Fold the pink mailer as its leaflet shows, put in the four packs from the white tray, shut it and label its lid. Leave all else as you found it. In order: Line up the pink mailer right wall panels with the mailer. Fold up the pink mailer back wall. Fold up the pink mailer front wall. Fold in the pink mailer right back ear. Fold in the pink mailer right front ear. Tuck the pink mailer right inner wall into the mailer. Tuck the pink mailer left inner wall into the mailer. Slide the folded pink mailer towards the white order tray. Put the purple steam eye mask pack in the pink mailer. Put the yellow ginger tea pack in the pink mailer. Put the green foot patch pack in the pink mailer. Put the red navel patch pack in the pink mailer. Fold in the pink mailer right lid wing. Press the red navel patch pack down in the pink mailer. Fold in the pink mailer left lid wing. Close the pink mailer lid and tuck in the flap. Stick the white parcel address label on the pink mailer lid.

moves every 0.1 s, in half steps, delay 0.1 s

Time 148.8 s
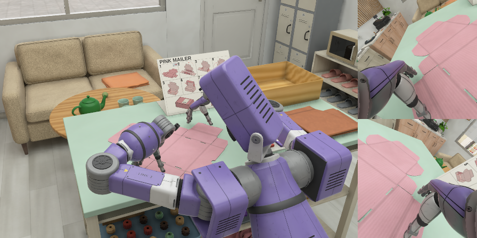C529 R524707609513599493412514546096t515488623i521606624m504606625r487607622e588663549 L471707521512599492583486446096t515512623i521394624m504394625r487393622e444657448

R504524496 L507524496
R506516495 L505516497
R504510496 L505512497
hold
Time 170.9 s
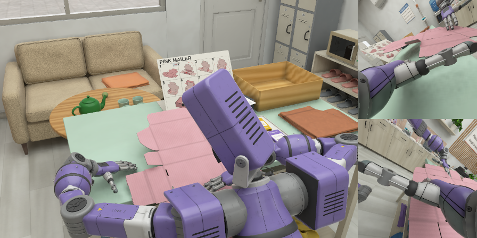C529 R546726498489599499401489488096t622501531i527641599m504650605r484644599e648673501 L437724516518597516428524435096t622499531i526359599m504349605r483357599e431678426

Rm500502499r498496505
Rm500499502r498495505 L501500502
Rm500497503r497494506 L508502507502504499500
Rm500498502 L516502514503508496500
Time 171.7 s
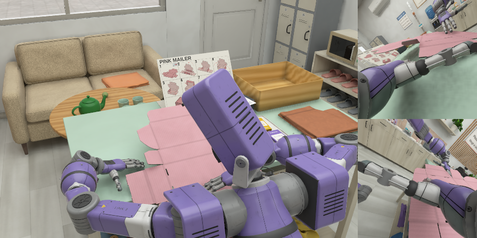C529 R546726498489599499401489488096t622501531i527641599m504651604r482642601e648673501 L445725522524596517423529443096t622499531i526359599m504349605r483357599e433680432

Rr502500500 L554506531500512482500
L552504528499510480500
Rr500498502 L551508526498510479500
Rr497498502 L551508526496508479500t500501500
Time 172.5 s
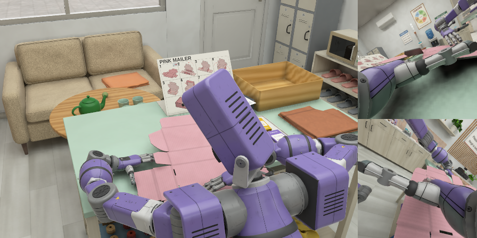C529 R546725498488599499401488488096t622501531i527641599m504651604r483643599e649673500 L463727531548587511425547453096t622499531i526359599m504349605r483357599e443687450

R499490503m499498502r494496504 L502504504t499503503
R499484503m500499501r496499500 Lt500501502
R496472504498504496500m501500500r500504495 Lt501497498
R487462509499510498500m501501499r505504495 Lt501496498
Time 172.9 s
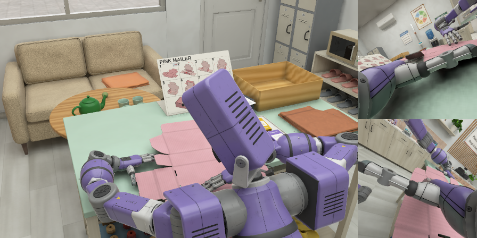C529 R546723498489599499401489488096t622501531i527641599m504650606r477641601e648672501 L464727532548587511425547453096t621501534i526359599m504349605r483357599e444687450

R458466523500530500500r506502497 Lt500498497
R432478539500548500500m500501499r504499501 Lt500500499
R424494545499548503500r501498502 Lt500501500
R437510540500536504500 Li501499499
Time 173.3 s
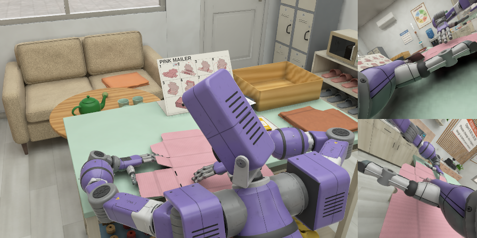C529 R536717504489599501401489512096t622501531i527641599m504650605r483644598e641671507 L464727532547587511425546453096t622498531i526359600m504349605r483357600e444687450

R463528525502520504500 Li501499498
R487540509e485520505 Li501498498
R498546501e497518499
R500546500500500500500
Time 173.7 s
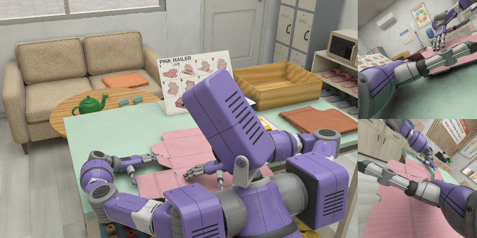C529 R529722509488599503404487524096t622501531i527641599m504652603r483643599e633675512 L464727532547588511425546453096t622499531i527358599m504349605r483357600e443687450

R502544499i500500501m501495505 Li500499498
R502542499i499496505m502492510r499497505
Ri500496505m502491510r499496505
Ri500494508m503489512r499494507 Li501499499
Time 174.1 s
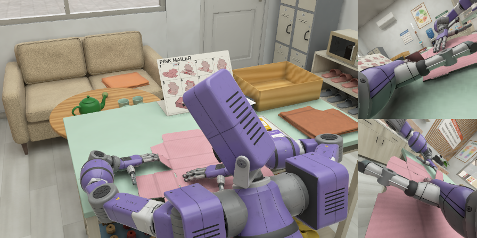C529 R529726509481598506405480523096t622501531i526646594m504658597r483647595e635678510 L464727532547588511425546453096t622499531i526358598m504349605r483357600e443687450

R500528500i500493509m503489512r498494507 Li501500500
Ri500490510m503489512r498499501 Li502501501
Ri501492509m504489512r497504495 Li502502502
Ri502497504 Li502504504
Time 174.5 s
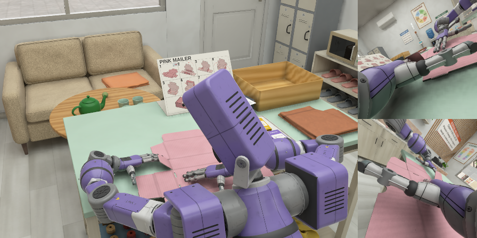C529 R528726509480598507405479523096t622501531i526644597m504655599r482646597e636679509 L464727532547587511425546453096t622499531i527359600m504349605r483357600e443687450

Ri503501499 L499502503i500504505
Ri502502497m504489512r500502497 L497502504i499504504
Ri501502497m503489512r502499501 Li498500501
Ri500501499m502489512r503499502 Li497494494
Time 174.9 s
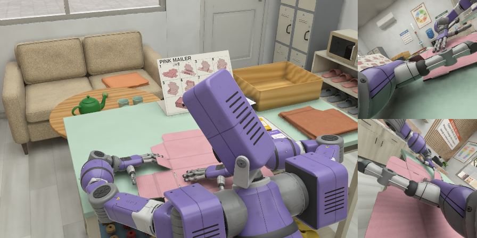C529 R529727509480598506405479524096t622501531i528647593m505658596r480649592e636679509 L464727532547587511425546453096t622499531i527365606m504349605r483357600e444687450

Ri499501499m501489512r504500501 Li497490489
Ri498499501m499489512r505501499 Li498496495
Ri497496505m498489512r505499501 Li500496495
Ri496493509m498490512r504497504 Li503496495
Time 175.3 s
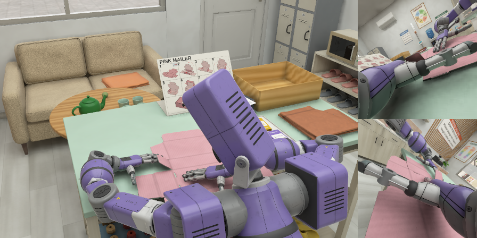C529 R529727509481598506405480524096t622501531i527648590m505659594r484650591e635679509 L464727532547588511425546453096t622499531i524361602m504349605r483357600e444687450

Ri497491511m498490512r501494508 Li505496495
R502516499i498491511m499491511r499490512 L493500499501500502500i507496495
R502506499i499490511m500491511r497490512 L483498497502500504500i508496495
R503488501i501490511m501492510r496489512 L467496492503500510500i505496495
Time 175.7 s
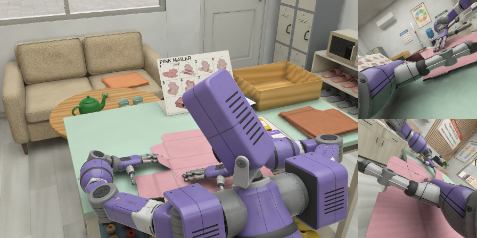C529 R528726509481598506405480523096t622501531i525646594m503657596r483648594e635679510 L463727532546588512425546453096t622499531i529360601m504349605r483357600e444687450

R504466500i502490511m503492509r496490511 L450492485504500516500i500496495
R520456504i502490509m503493508r497493507 L440488479505498520500i494496494e476472479
R544458512i502495504m502494506r499499500 L435486477506498521500i493496495
R573466521i500503497m500500501r502504495 L451480464504498521500i496502502
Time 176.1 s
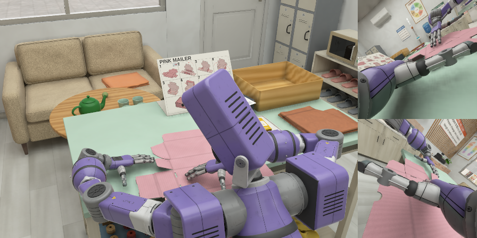C529 R531719509487599503404486524096t622501531i527634606m506648607r479637606e635674511 L452725528536592515420538453096t622499531i528355595m504349605r483357600e441684447

R595478528500498500500i499506494m499503497r503505495 L483470444497496517500i499504505
R603484531i499506495m498504497 L509460428494494514500i501504505
R605486530500498500500i499504497m499502498 L519456421493492513500i501502502
R606492536500494500500 L528460421493492513500
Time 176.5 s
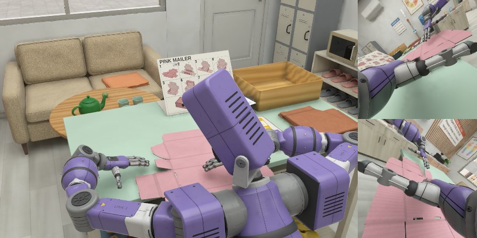C529 R551714515487599504404486523096t622501531i527641600m505651605r482643600e652669498 L448719516523596514418527450096t622499531i526358598m504349605r483357600e433678432

R604502542500490500500 L539472427494494510500e480470420
R599512546499488498500i500501498 L554490442493496508500
R600518548499484498500 L571510455493494508500
R583516541499484498500i500502497 L570520469494496505500
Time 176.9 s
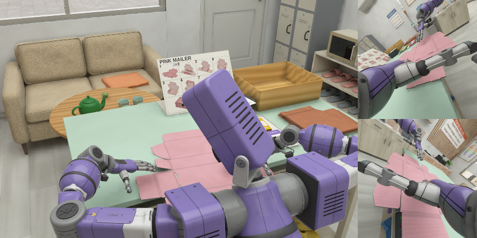C529 R572715524486599502402486516096t622501531i526641600m505651605r482643600e664667482 L457714502514598511418518445096t622499531i526359599m504349605r483357600e428672415

R560512530500488500500i500504495 L553516480496498504500
R537510520 L530512489
R515514508499498498500 L513510495
R503520501 L504514498
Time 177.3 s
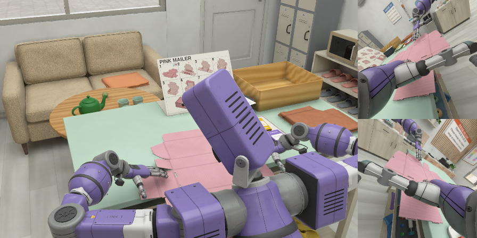C529 R584717530485599501401485509096t622501531i526643598m505651605r482643600e666667478 L467718498511599508419514443096t622499531i526359599m504349605r483357600e428672411

R498526501 L500520500
R498528501 L500526500
R495526503500498500500 L500528500
R489518505 L496522497500498500500
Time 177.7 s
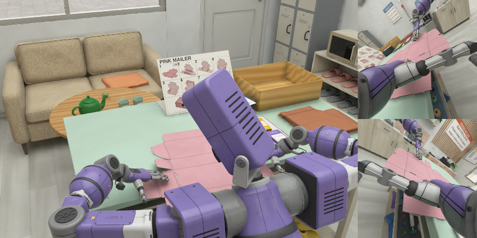C529 R583723530486599501401486508096t622501531i526643598m505652604r482643600e665667478 L467722498511599508419514443096t622499531i526359599m504349605r483357600e428674411

R484512508499496498500m499498502 L490516494
R479508511i501502498m499495505r500500499 L485512492498496501500m501503502
R476508514500494496500m498493507r500501499 L482508491496494502500i500502503m501504504r500502502
R477506512500494496500i500501499m498490509 L479506490496494502500i500504505m501506507r499503503
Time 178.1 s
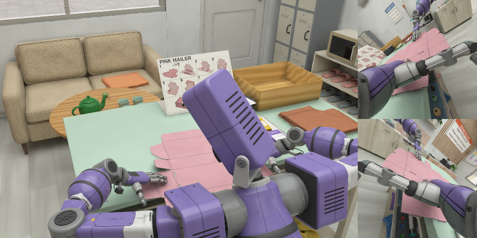C529 R580724532484599501401484506096t622501531i527644597m505653602r483643599e664668482 L466724497512599510420515441096t622499531i527357597m505345600r483356598e428674409

R479506511498496496500i500499501m497489511r501499500 L479506490496494502500m500511511r499505504
R479506513497496495500i500498502r500499501 L479506488496492502500i499505506m498511511r498505505
R479508513499496494500m498492509r500499501e481498530 L478508487497492504500i498505505m497512511r498505505
R480508514499496494500i500498501m498490509 L478510487497494504500m496511510
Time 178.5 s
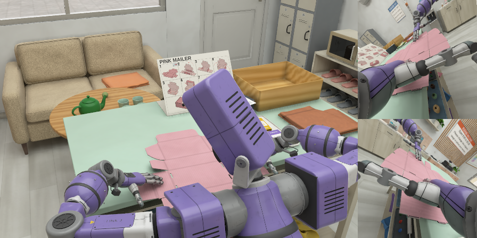C529 R575723534484599500401484502096t622501531i527643598m504652603r483643599e661670486 L462723495512599510423516438096t622499531i527359600m505348603r482358600e428674406

R480506514499496494500i500499501m498488511 L478510487495494503500i498499499m496511510r500502503
R480508514499496494500m498489510 L477510489495492503500i499498497m497509509r501500501
R479508513499496494500m497489510 L479510490i500496495m498508508r503499499
R483510511 L486508494495496503500i501496495m499507508r503499498
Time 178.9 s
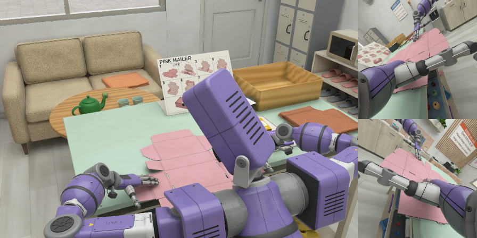C529 R571723537484599501401484498096t622501531i527642599m504651604r483643600e657670491 L459723493512599511425516435096t622499531i525358600m503348603r482358601e428673402

R488510508497498495500m497490509 L491506496i503496495m500508508r503497495
R496502504m498492508 L496496497i502496495m500510510r502498497
R499486503m497493507 L497480499i501500499m501511510r499500500
R501476502m498495506 L497472499i500501501m501510510r498502502
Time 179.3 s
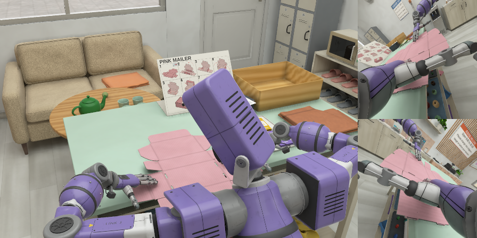C529 R569723538483599500401483496096t622501531i527641599m504649606r483643600e655670494 L458722493512599510426516435096t622499531i527355595m504350605r485355597e428672401

R498474501m499498503 L497476499i499503504m501507506r498502503
R500480500m501504497 L500486500i499503503m500497497
R500490500m502505495 Lm500493493
Rm502504495 L500498500i500501501m500492493
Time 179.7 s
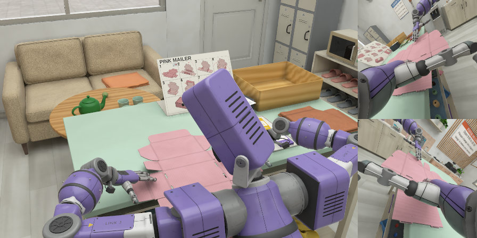C529 R569718538486599499401486497096t622501531i527641599m503648608r483643600e655669494 L457718492511599509426514434096t622499531i526358599m505356611r483357600e428671401

Rm501505494
Rm500505494 Lm500498498
hold
Rm500505494
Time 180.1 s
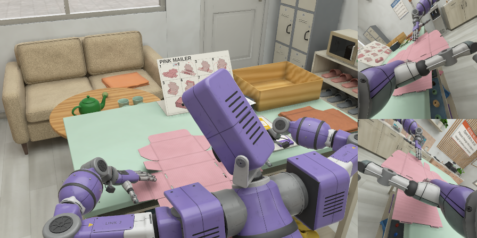C529 R569718538486599499401486497096t622501531i527641599m504651605r483643600e655669494 L457718492511599509426514434096t622499531i526358599m505349605r483357600e428671401

L502500499
Rm500503496
Rm501500500
Rm500498502
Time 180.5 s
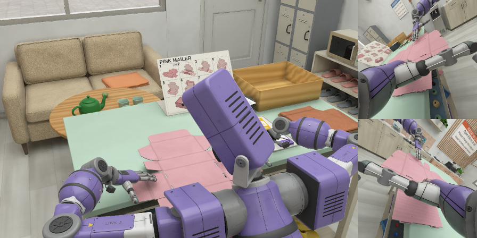C529 R569718538486599499401486497096t622501531i527641599m504655600r483643600e655669494 L457718492511599509426514434096t622499531i526358599m505349605r483357600e428671401

Rm500497503
R499500498 L498498501
R491500487m500498502 L492498506
R481498471502498499500 L484496517
R468498449m500499501 L469492531502498499500e498498528
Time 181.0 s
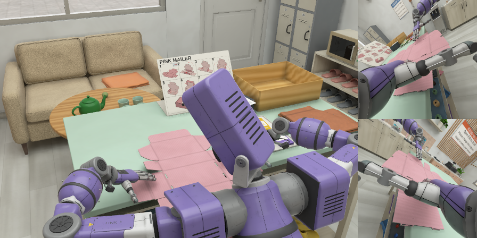C529 R568718536486599499401486497096t622501531i527641599m504652604r483643600e655669494 L456718493511599509426514434096t622499531i526358599m505349605r483357600e428671402

R455498429501498497500 L455488545e499498538
R449500416499496498500 L448488553e501502551
R446500411499494498500 L446492556502500499500e503504559
R446500411 L445500559
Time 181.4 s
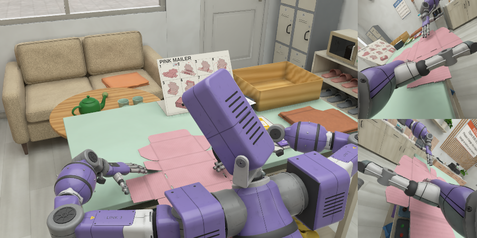C529 R559718521488599500401488494096t622501531i527641599m504651604r483643600e655669494 L447715503512599510427515434096t622499531i526358599m505349605r483357600e428672410

R446498411499496498500e482494522 L446510561
R448500414499496498500 L454518559499500498500
R452504423499496498500 L462524553496500493500
R469514451 L486530534491502487500
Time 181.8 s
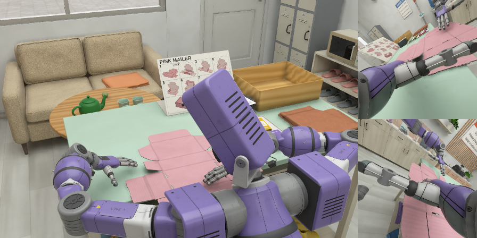C529 R548718503490599499401490492096t622501531i527641599m504651604r483643600e651668498 L436718515514599510427517434096t622499531i526358599m505349605r483357600e430674425

R486522476 L505532515488504481500
R497520495 L511520504493502486500
R500512500
R500510500 L500500500500500500500
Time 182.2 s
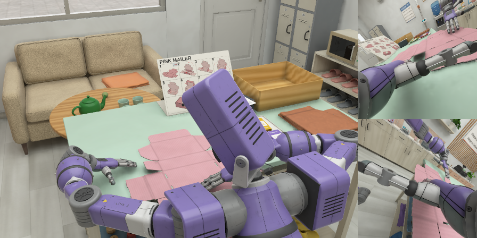C529 R545721498490599499401490491096t622501531i527641599m504651604r483643600e647670502 L437722518525597504428521434096t622499531i526358599m505349605r483357600e434677436

R500514500m500499501
R501516502m500498503
R500516500m500496504
R500510500m500495505
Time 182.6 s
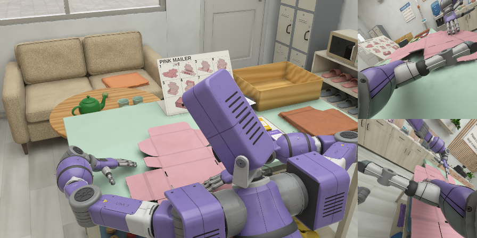C529 R545724498489599499401489491096t622501531i527641599m504652604r483643599e648671501 L437722518524597504428521434096t622499531i526358599m505349605r483357600e434677436

hold
Rm501496503r500499501
Rm501497502r500498502
Rm500499501
Rm500501499
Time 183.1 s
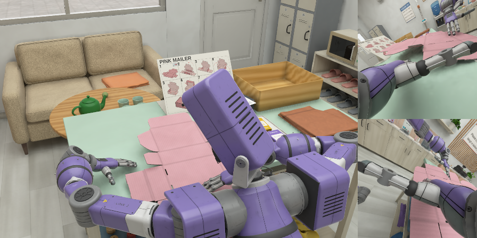C529 R545724498489599499401489491096t622501531i527641599m505649606r483643600e648671501 L437722518524597504428521434096t622499531i526358599m505349605r483357600e434677436

Rm499501499 L503500501
Rm498501500 L510500506498504501500
Rm498499502 L522500516498508501500
Rm498499502r501498502 L541500529499512498500
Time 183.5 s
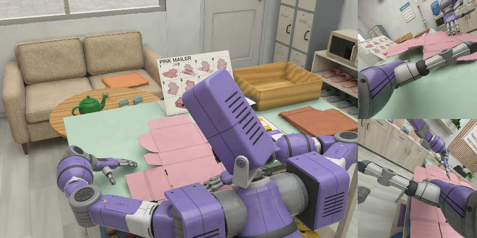C529 R545724498489599499401489491096t622501531i527641599m504651604r483643599e648671501 L438722518524597503427520435096t622499531i526358599m505349605r483357600e434677437

Rr501498503 L555498537499516498500
Rm499499500r501498503 L562498538499516498500
Rm499502497 L562498538499514498500e526496547
Rm500504495r500499500 L557502534499512498500e525494541
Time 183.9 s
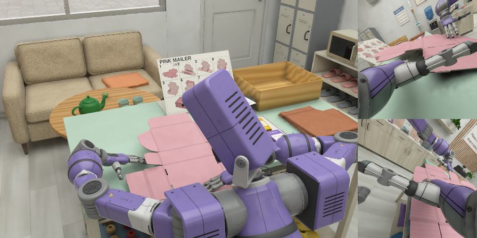C529 R545724498489599499401489491096t622501531i527641599m504650606r483643600e648671501 L448722525525597500421521443096t622499531i526358599m505349605r483357600e439678446

Rm500502496r499503495 L556500532501512497500
Rm501499500r499504495 L544502525502508499500
Rm501498503r499502497 L529502517502506499500
R500498500m501497505r499498502 L516504510504502494500
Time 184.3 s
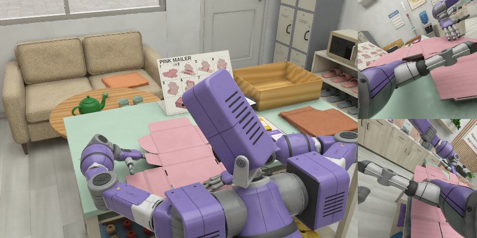C529 R545725498489599499401489491096t622501531i527641599m504653601r483646596e648671501 L459722532526596498417522449096t622499531i526358599m505349605r483357600e443678453

R500496500m500496506r500497504 L509508504507500487500
R500494500m499494507r500497503 L506516504512500480500
R500494500m498493507r501498502 L506522504516500474500
R500496500m497498502 L506520504512500476500
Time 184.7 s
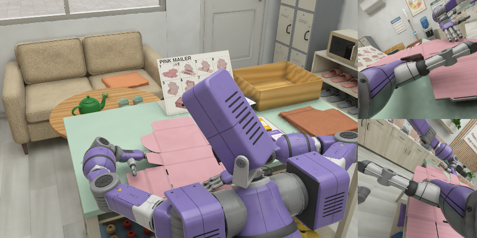C529 R545724498489599499401489491096t622501531i527641599m505651605r482644599e647671502 L462724533534594503418531452096t622499531i526358599m505349605r483357600e445681454

R500496500m497503496 L506514504510500484500
R501490502m497504494 L504506503505500493500
R497482504500502500500m498504494 Lt500501501i500499498
R481474512500512500500m501502497 Lt499502502i501498497m499500499
